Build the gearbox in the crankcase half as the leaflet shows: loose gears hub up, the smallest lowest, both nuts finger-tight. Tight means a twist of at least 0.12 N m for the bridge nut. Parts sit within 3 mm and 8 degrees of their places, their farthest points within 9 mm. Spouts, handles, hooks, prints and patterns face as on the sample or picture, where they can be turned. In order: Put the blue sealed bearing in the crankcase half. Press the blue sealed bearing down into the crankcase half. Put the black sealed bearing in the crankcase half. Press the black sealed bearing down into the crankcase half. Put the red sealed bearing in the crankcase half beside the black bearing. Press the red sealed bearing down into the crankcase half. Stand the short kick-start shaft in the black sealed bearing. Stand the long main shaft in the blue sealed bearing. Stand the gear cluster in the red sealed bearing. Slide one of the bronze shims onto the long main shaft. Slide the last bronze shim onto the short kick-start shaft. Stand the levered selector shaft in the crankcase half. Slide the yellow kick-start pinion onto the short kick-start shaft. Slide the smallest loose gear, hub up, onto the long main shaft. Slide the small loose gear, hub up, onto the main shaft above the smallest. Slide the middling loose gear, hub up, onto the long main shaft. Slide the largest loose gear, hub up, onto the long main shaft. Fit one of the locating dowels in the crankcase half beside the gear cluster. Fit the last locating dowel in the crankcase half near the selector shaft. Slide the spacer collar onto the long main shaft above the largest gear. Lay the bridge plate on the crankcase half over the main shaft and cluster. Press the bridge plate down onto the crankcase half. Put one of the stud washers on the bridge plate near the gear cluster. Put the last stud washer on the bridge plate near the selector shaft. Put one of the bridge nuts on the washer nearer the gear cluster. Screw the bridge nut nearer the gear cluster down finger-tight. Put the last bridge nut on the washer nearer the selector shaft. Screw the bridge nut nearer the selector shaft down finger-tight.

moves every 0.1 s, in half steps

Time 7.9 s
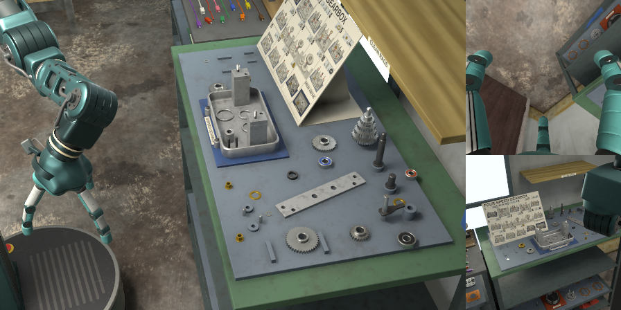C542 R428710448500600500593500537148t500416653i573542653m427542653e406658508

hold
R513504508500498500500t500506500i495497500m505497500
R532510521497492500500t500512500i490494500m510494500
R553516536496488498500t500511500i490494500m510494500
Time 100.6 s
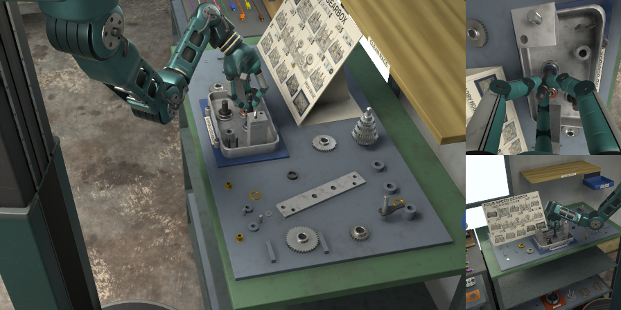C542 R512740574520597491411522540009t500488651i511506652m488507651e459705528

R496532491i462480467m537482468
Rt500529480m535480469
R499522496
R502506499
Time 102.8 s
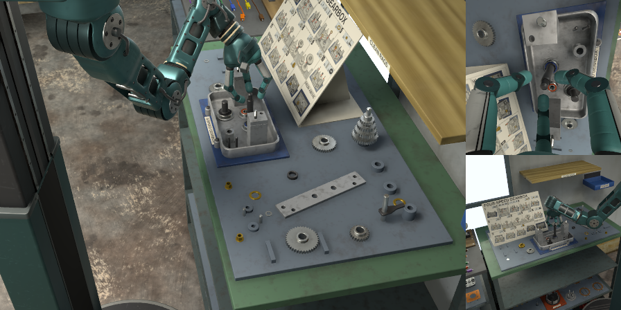C542 R511733574520598490411522540038t500473653i523513652m476514652e460703530

R519474496500498500500
R531482495502494499500
R540492494502492499500
R546498492500492500500
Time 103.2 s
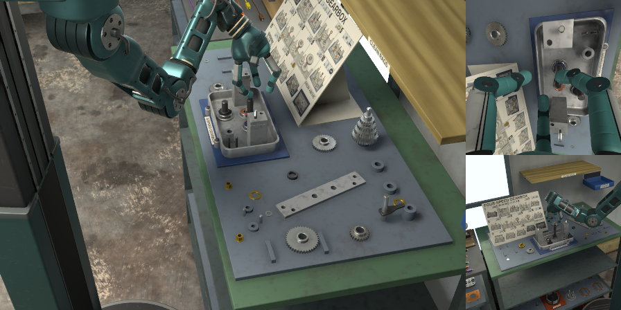C542 R518728573520598492410522537040t500472652i525514652m476514652e463702530

R550498491499490498500
R568498488500484497500
R584500486502478496500
R596502483501474494500
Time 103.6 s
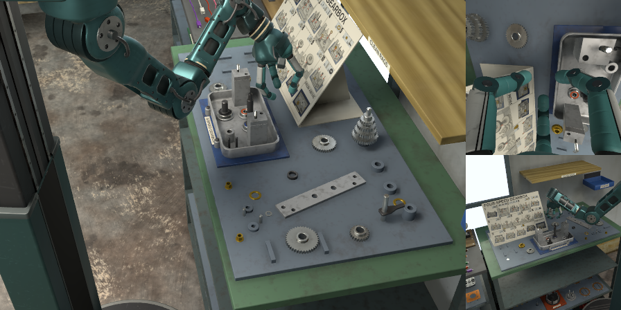C542 R530728571522597493407523528040t500472652i525514652m476514652e469701528

R605504481501470494500
R608504482503468493500
R606504480501468492500
R605504481500470490500
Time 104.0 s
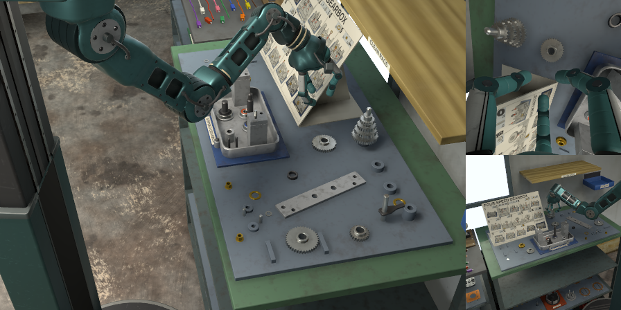C542 R556729566527596500404527504040t500472652i525514652m476514652e479699524

R603502482500474493500
R596504483500478493500
R585504485500482493500
R566504489501486494500
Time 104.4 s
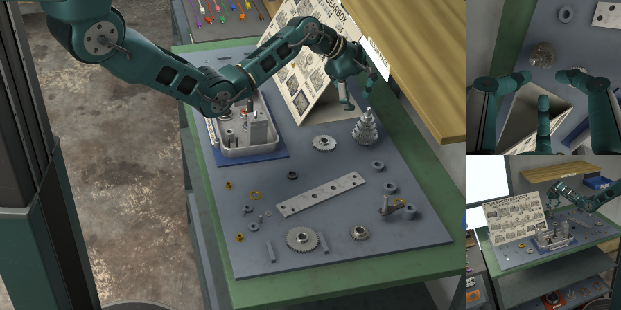C542 R577730563531595504406531487040t500472652i525514652m476514652e490693521

R547500493500492497500
R525500497502496499500
hold
hold
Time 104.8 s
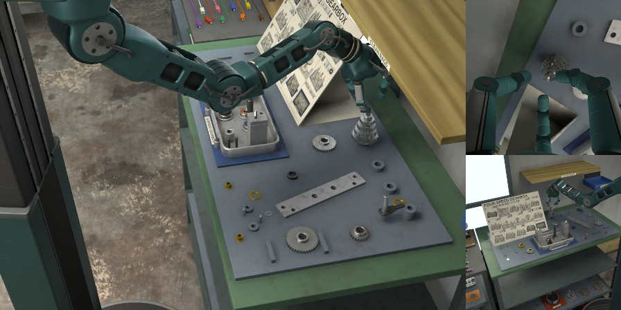C542 R584730562532595506407532484040t500472652i525514652m476514652e494690520

hold
hold
hold
R504516499t500505500i496498500m504498500
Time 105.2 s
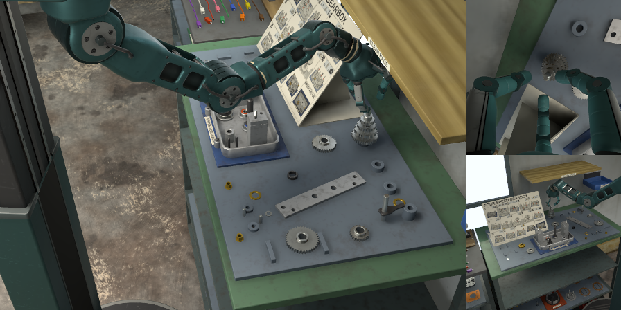C542 R584730562532594506407533484040t500472652i525514652m476514652e494690520

R508530497
R508530497i496498500m504498500
R502522499499500498500t500505500i496498500m504498500
R500516500i496498500m504498500
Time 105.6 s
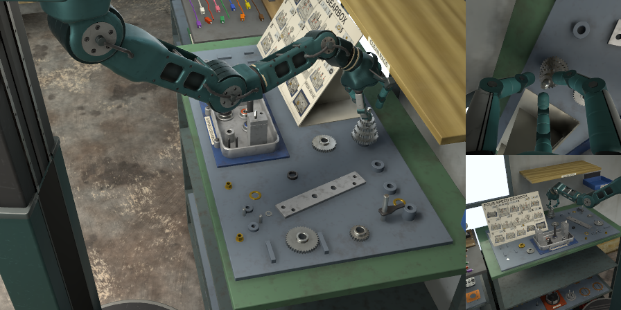C542 R585736561532594505407533484030t500477652i521512652m480512652e494690520

R498510501t500505500i496498500m504498500
Rt500505500i496498500m504498500
Rt500505500i496498500m504498500
Rt500505500i496498500m504498500
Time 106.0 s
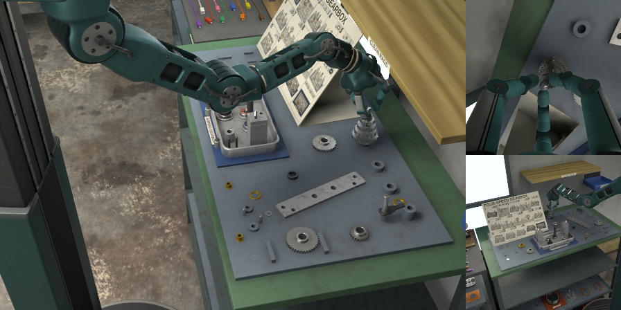C542 R585737562533594505407533484019t500484652i516509652m484509652e494690520

Rt500505500i496498500m504498500
Rt500505500i496498500m504497500
Rt500505500i496498500m504497500
Rt500499500i496497500m502499500
Rt500501499i499500499
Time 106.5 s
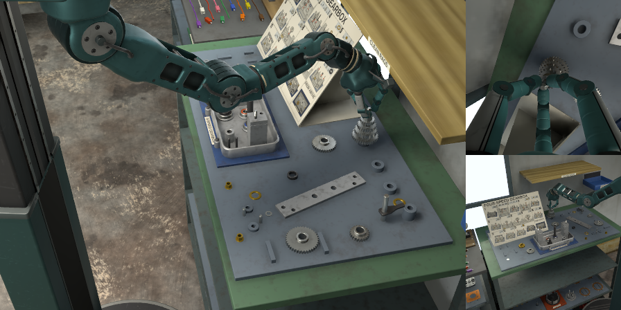C542 R585737562533594505407533484010t500488653i512507653m488507653e494690520

Rt500514492i485491490m516491489
Rt500526484i473484478m529483477
Ri473484479m529483477
Rt500523486
